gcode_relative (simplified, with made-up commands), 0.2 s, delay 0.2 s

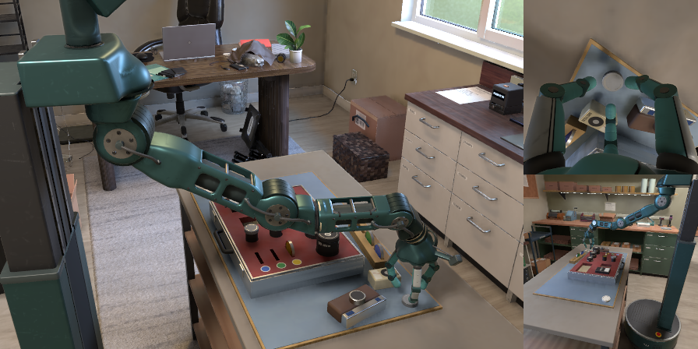R 704 -20 51, 0 0 -100, -97 -26 0, 51, tips 0 -34 152, 29 17 153, -30 17 152. Base. Camera 220 -1000 885, 11 89 -45, 99 -13 -1

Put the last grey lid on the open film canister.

G91 G1 X0.1 Y0.5 Z-9.2 A0.0 B0.0 C0.0 S50.9
